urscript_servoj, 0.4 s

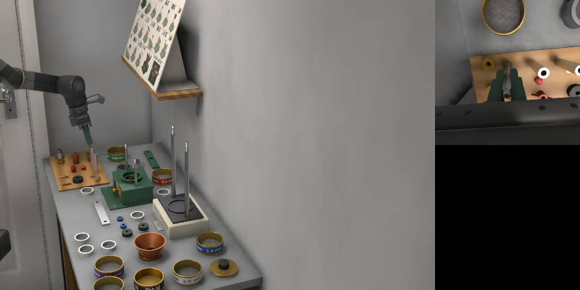R joints 19 32 80 -8 59 40, 538 -267 94, 11 -17 -98, -83 -56 0, 8. Torso joints 273. Base. Camera -1303 -1129 989, 89 18 -42, 21 -98 2
servoj([0.3397, 0.5521, 1.4029, -0.1452, 1.0242, 0.7037])
rq_move(235)
set_torso([0.273])
set_base([0.000, 0.000, 0.0000])

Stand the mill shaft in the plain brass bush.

servoj([0.3390, 0.5405, 1.3892, -0.1432, 1.0494, 0.7001])
rq_move(255)
set_base([0.000, 0.000, 0.0001])
